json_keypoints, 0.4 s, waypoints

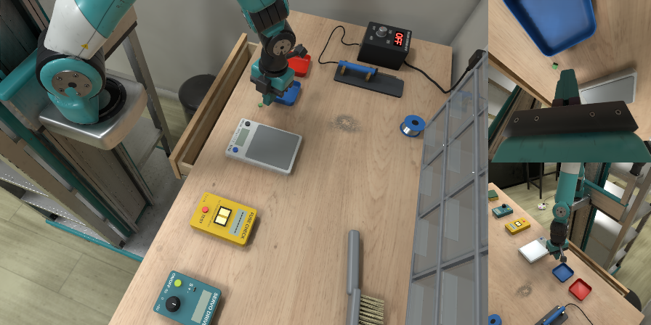R 557 141 57, 1 0 -100, 96 -27 0, 0. Camera 690 -413 673, -17 48 -86, 94 35 1
{"arm": {"points": [556.9, 140.7, 177.5, 547.9, 143.8, 57.4, 567.1, 138.3, 57.5]}}

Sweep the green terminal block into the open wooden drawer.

{"arm": {"points": [551.7, 142.8, 136.1, 542.6, 145.9, 16.1, 561.7, 140.0, 16.2]}}
